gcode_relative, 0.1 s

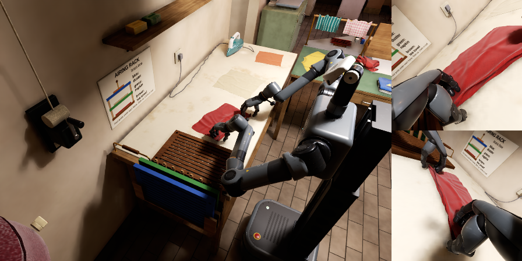R 450 -297 870, 3 2 -100, 91 42 4, 42, tips 17 17 123, 26 76 125, 6 76 125, -15 76 121. L 527 -28 870, 3 -1 -100, -96 27 -3, 42, tips 17 -17 123, 26 -76 125, 6 -76 125, -15 -77 121. Base. Camera 169 935 1885, 35 -64 -69, -88 -48 0

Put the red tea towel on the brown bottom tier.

T1 G91 G1 X0.1 Y0.0 Z-1.5 A0.0 B0.0 C0.0 S42.4
T2 G91 G1 X0.1 Y0.0 Z-1.4 A0.0 B0.0 C0.0 S42.0
